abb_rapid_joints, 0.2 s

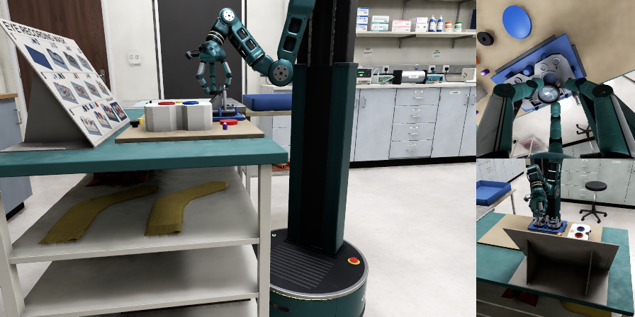R joints 60 7 134 30 -110 152, 278 -243 965, -2 3 -100, -97 23 3, 44, tips 0 -31 153, 23 13 152, -28 16 152. Torso joints 717. Base. Camera 1155 508 1014, -78 -58 -26, -59 80 -1
MoveAbsJ [60.1,7.2,133.6,29.8,-110.4,152.2], vmax, fine, tool0;
g_MoveTo 43.5;
Set_thumb [0.0,-31.2,152.6];
Set_index [23.4,13.5,151.5];
Set_middle [-27.7,16.0,152.3];
Set_torso [717.0];
Set_base [0.0,0.0,0.0];

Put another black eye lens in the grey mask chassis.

MoveAbsJ [60.4,5.6,131.9,29.6,-107.8,150.6], vmax, fine, tool0;
g_MoveTo 28.9;
Set_thumb [0.0,-27.8,151.7];
Set_index [23.9,13.8,151.5];
Set_middle [-23.2,13.3,151.1];
Set_base [0.3,0.0,0.0];
